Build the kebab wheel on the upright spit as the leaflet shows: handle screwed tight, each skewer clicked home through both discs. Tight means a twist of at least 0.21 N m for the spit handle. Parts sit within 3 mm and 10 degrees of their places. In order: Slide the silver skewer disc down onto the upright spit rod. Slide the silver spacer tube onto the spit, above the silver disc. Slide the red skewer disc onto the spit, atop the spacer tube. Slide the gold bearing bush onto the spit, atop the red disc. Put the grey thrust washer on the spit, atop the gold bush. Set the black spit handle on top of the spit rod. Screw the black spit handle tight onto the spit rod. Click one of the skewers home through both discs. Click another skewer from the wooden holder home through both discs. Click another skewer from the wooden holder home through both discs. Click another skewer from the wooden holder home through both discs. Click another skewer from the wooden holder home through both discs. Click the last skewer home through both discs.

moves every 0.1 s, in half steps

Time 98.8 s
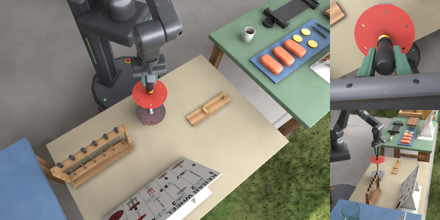C563 R491671368499600500402499478029e474558442

hold
R498498502500506500500
R498498502500546500500
R500498502498588500500
R500498502498606500500
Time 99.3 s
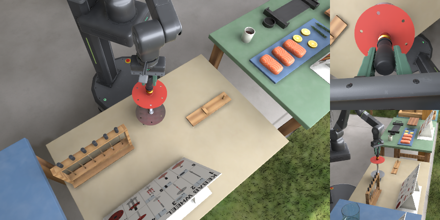C563 R491671368500600500401500512029e474558442

R500498502498608500500
R500498502498608500500
R500498502498608500500
R500498502498610500500
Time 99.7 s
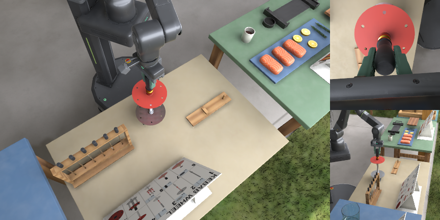C563 R491671369500600500442500581029e474558442

R500498502498610500500
R500498502498608502500
R498498502498608502500
R498498502498610502500
